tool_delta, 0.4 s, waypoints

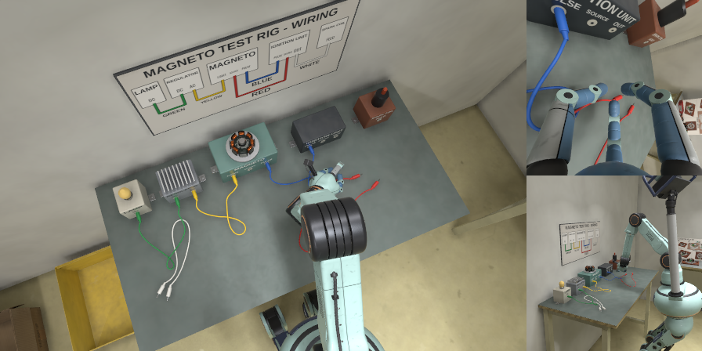R 246 1111 388, 51 56 65, 85 -41 -32, 23, tips 0 -20 147, 17 10 147, -17 10 147. Base. Camera 2003, 1 95 32, 100 -1 0

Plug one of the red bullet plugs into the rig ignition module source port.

R480520510467477528500t500500500i500500500m500500500 B500500500
